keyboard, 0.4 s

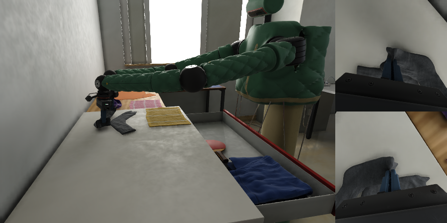R -389 400 1315, -7 100 2, 33 0 94, 3. L -367 399 1060, -10 99 -6, -55 -1 83, 4. Base. Camera 1285, -1 32 95, 100 2 0

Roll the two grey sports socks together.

R> d29 r12 w5 l1 x2 L> d29 r11 w5 i1 l2 x3
